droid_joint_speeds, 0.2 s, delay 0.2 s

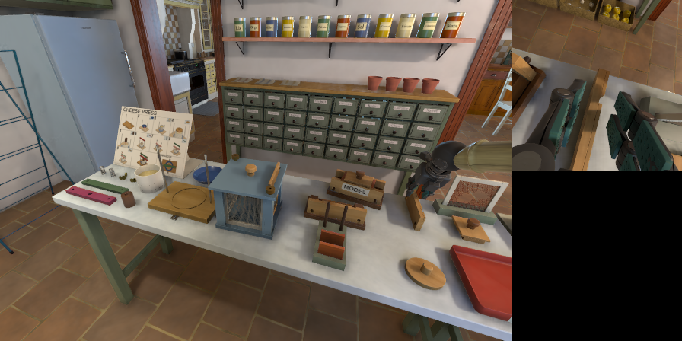R joints 132 48 27 90 93 41 51, 902 -507 84, 50 -13 -86, -25 -97 0, 38. Torso joints 508. Base. Camera 140 9 581, 86 10 -51, 11 -99 0

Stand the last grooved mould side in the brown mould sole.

[-0.05, 0.00, -0.03, 0.02, -0.07, -0.06, 0.08, 0.74, 0.000, 0.000, 0.000, 0.00]
